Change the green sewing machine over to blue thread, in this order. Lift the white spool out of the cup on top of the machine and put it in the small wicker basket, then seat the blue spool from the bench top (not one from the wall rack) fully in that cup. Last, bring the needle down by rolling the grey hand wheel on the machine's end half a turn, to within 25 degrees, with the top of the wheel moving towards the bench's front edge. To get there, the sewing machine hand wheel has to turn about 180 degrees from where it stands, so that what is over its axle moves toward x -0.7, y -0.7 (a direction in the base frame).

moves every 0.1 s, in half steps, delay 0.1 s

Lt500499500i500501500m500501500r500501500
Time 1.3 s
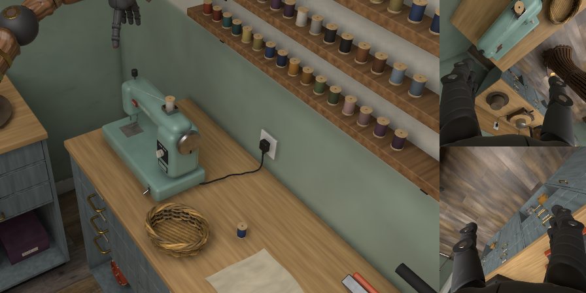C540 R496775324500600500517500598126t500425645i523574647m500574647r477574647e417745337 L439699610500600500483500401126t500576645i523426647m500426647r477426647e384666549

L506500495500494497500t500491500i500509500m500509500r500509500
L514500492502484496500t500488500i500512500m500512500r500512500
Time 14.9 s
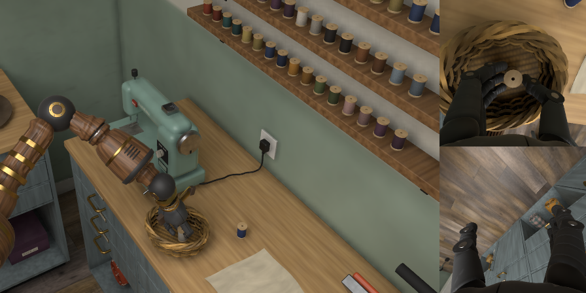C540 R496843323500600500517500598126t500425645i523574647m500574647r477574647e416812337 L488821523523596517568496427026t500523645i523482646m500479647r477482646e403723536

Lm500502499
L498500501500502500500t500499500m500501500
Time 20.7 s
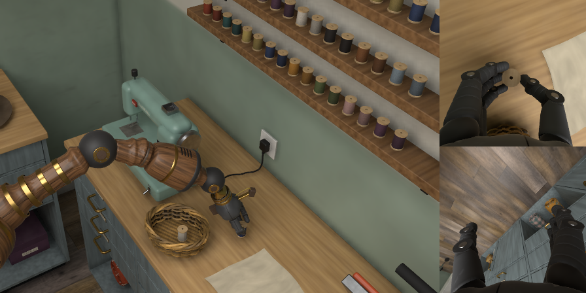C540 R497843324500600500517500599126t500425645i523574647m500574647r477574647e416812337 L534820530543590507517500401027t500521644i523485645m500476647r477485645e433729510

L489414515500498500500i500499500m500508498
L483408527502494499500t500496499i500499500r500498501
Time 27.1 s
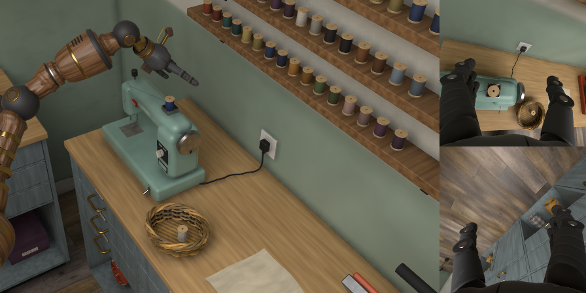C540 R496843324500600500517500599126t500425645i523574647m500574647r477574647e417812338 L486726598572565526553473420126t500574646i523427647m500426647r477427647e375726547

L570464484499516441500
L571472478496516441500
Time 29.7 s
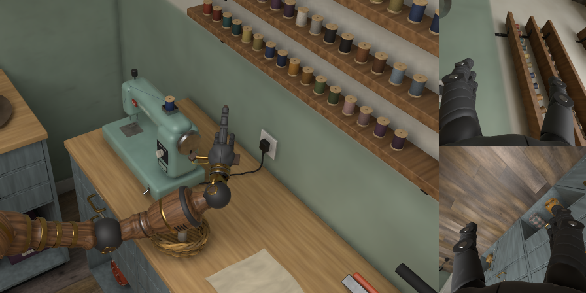C540 R496843323500600500517500599126t500425645i523574647m500574647r477574647e416812337 L515755565500472596496404472126t500576645i523426647m500426647r477426647e438803497

L451574494470456497500
L451566501476462498500
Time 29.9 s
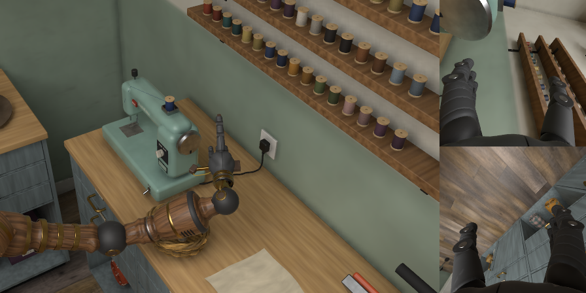C540 R496843323500600500517500599126t500425645i523574647m500574647r477574647e416812337 L510763564483483597499401483126t500576645i523426647m500426647r477426647e440800495

L456556505479468498500
L459546505484472499500
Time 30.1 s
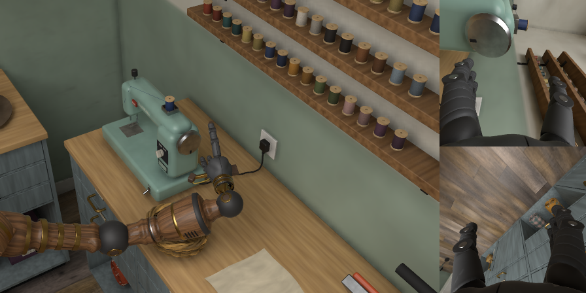C540 R496843323500600500517500599126t500425645i523574647m500574647r477574647e416812337 L505771564470491595500400491126t500576645i523426647m500426647r477426647e441798494

L465536503488476501500
L476526501493484500500
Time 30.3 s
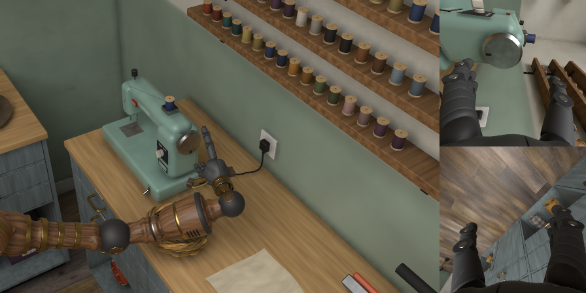C540 R496843323500600500517500599126t500425645i523574647m500574647r477574647e416812337 L500776564461496592500400496126t500576645i523426647m500426647r477426647e441797495

L484514502494490499500
L491506502
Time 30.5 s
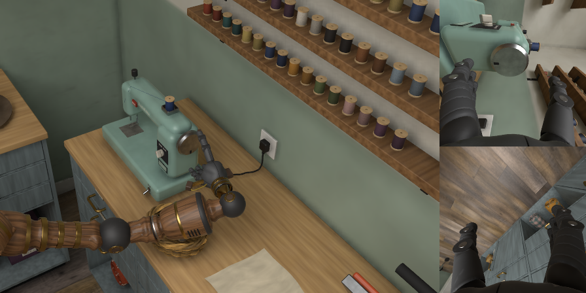C540 R496843323500600500517500599126t500425645i523574647m500574647r477574647e416812337 L498778564456498590501400498126t500576645i523426647m500426647r477426647e441796495

hold
hold
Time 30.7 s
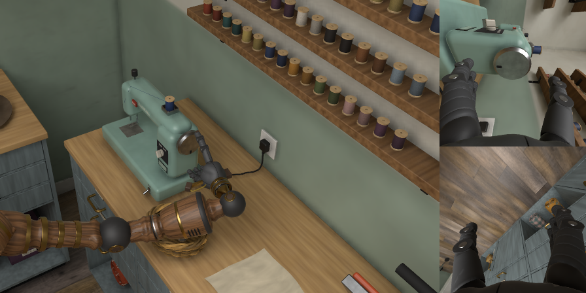C540 R496843323500600500517500599126t500425645i523574647m500574647r477574647e416812337 L497779564455499589501400500126t500576645i523426647m500426647r477426647e441796495

hold
hold
L490500520499492498500t500491500i500508500m500508500r500509500
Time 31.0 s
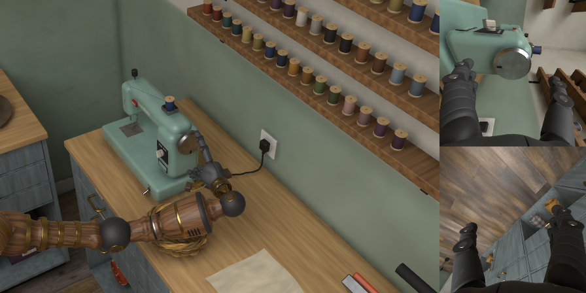C540 R496843323500600500517500599126t500425645i523574647m500574647r477574647e416812337 L497779564455499589501400500126t500576645i523426647m500426647r477426647e441796495

L480502540499486498500t500488500i500512500m500512500r500512500
L477500549500484500500t500488500m500510499
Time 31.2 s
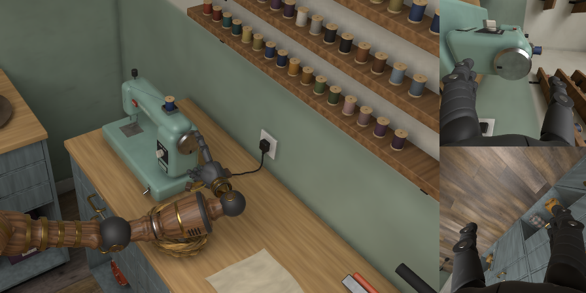C540 R497843323500600500517500599126t500425645i523574647m500574647r477574647e416812337 L496779567451500587500400500122t500571645i523431647m500431648r477431648e442793497

L477500547500484500500t500491499i500510499m500509499r500509499
L482498536499488498500t500493499i500510499m500510499r500510499
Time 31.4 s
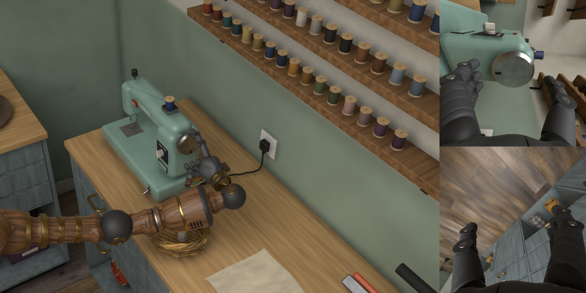C540 R496843323500600500517500599126t500425645i523574647m500574647r477574647e416812337 L493779572446500584500400500108t500564645i523438647m500438647r477438647e443787499

L488498521499492498500t500494500i500511500m500511500r500511500
L494500509t500494500i500512500m500512500r500511500
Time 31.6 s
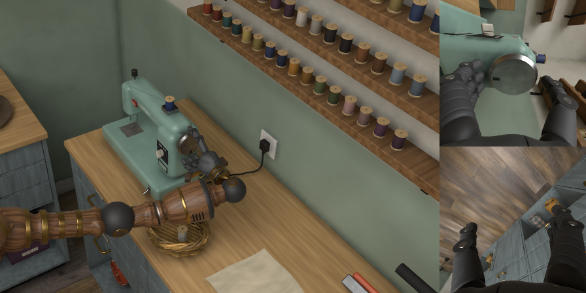C540 R496843323500600500517500599126t500425645i523574647m500574647r477574647e416812337 L491779576443500582500400500098t500560645i523445647m500444647r477444647e444782500

Lt500493500i500512500m500512500r500512500
Lt500492500i500505500m500499500r500505500
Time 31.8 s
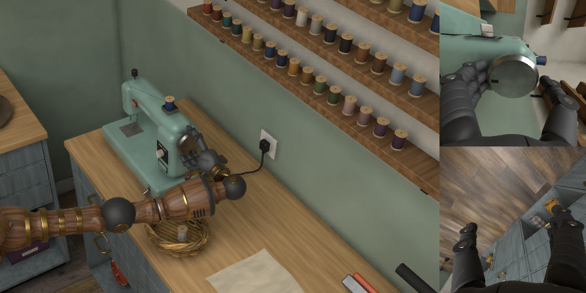C540 R496843323500600500517500599126t500425645i523574647m500574647r477574647e416812337 L491779576442500581500400500090t500557645i523451647m500450647r477450647e444782500

Lt500491500i500505500m500498500r500505500
Lt500499500i500501500m500503500r500501500
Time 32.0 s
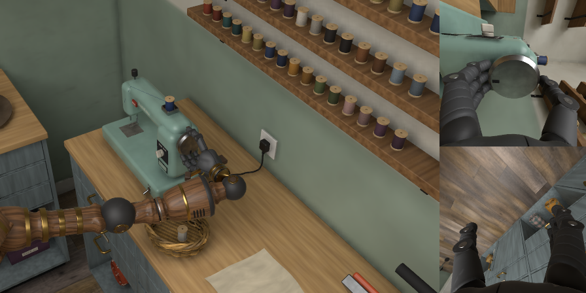C540 R496843323500600500517500599126t500425645i523574647m500574647r477574647e416812337 L491779576442500581500400500087t500555645i523455647m500450647r477455647e444782500

Lt500491501i500506500m500511500r500506500
Lt500482500i500511499m500516499r500511499
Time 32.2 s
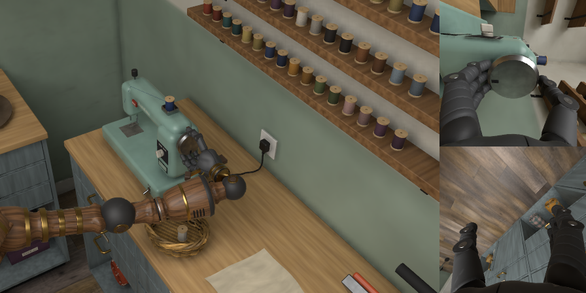C540 R496843323500600500517500599126t500425645i523574647m500574647r477574647e416812337 L491779576442500581500400500087t500554645i523455647m500449647r477455647e444782500

Lt500479500i500511499m500515500r500512499
Lt500475498i500514499m500518499r500515499
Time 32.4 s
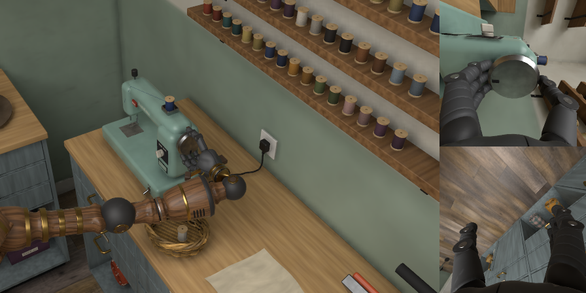C540 R496843323500600500517500599126t500425645i523574647m500574647r477574647e416812337 L491779576442500581500400500084t500553645i523458646m500451646r477457647e444782500

Lt500475498i500514499m500519499
Lt500475498
hold
L500498500502500499500
L500498500507500490500
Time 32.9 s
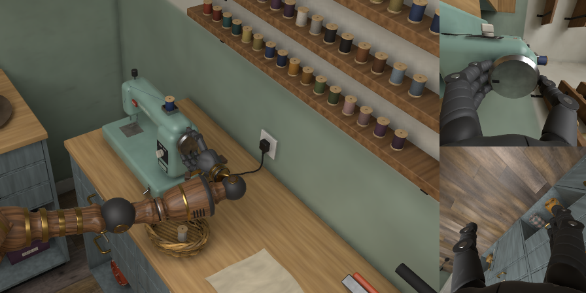C540 R496843323500600500517500599126t500425645i523574647m500574647r477574647e416812337 L491779576442500581499400500084t500553645i523458647m500452646r477457647e444782500

L500498500517500475500
L500498500529500459500
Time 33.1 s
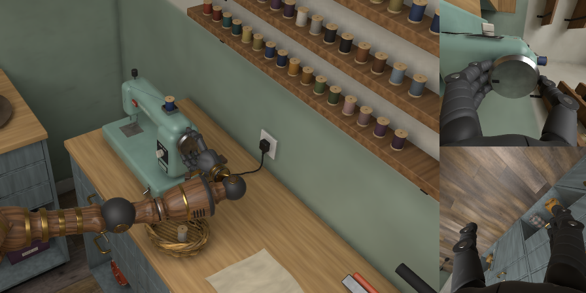C540 R497843323500600500517500599126t500425645i523574647m500574647r477574647e417812337 L491779576442501581494400496084t500553645i523458647m500452646r477457647e444782500

L498498501540500446500
R498498501 L497496502544498435500
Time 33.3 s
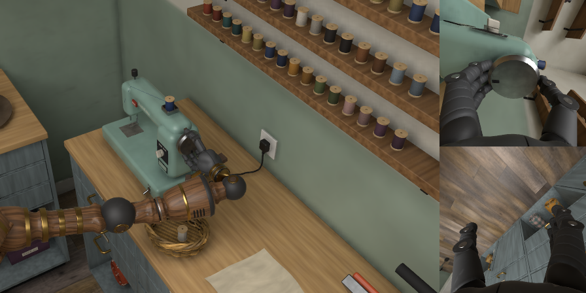C540 R497843324500600500517500599126t500425645i523574647m500574647r477574647e416812338 L491779576442500581477404484084t500553645i523458647m500452646r477457647e444781500

R499498498 L497496500550498429500
L497498500553500427500
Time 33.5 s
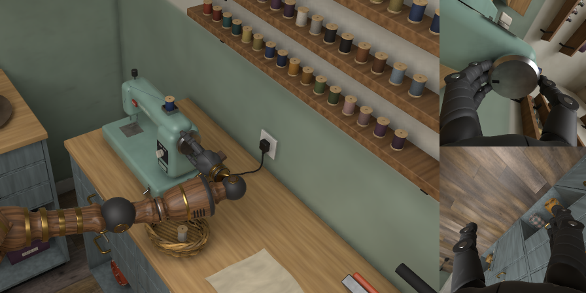C540 R497843324500600500517500599126t500425645i523574647m500574647r477574647e416812337 L491779576442501581454417468084t500553645i523458647m500452646r477457647e444780500

L497498500553500427500
L497498500553498427500
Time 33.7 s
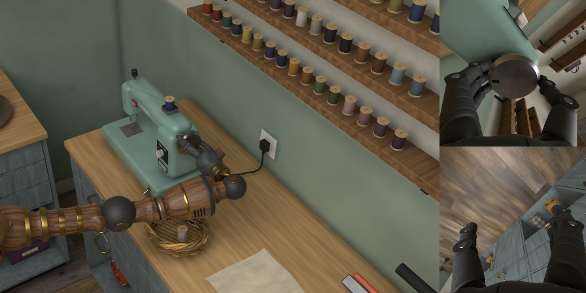C540 R497843323500600500517500598126t500425645i523574647m500574647r477574647e416812337 L491779576442501582434441454084t500553645i523458647m500452646r477457647e444781500

L496498498553498427500
L496498498553498427500
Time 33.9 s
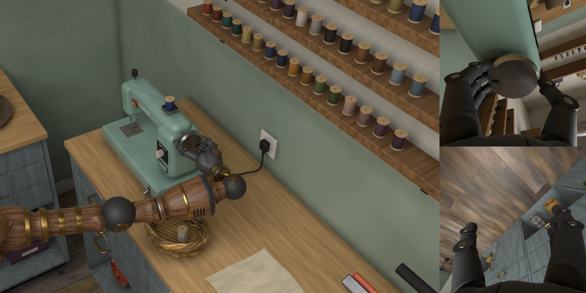C540 R497843323500600500517500598126t500425645i523574647m500574647r477574647e417812337 L491779577442501582422471445084t500553645i523458647m500452646r477457647e444781500

R500498503 L494498499553498427500
L494498499552498425500
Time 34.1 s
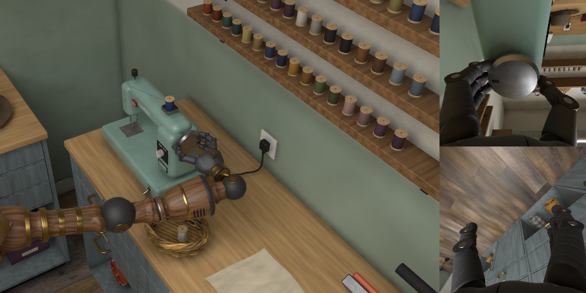C540 R497843323500600500517500598126t500425645i523574647m500574647r477574647e417812337 L491779577442500582418505442084t500553645i523458647m500452646r477457647e444781500

L494500499552498425500
L494500499550496426500
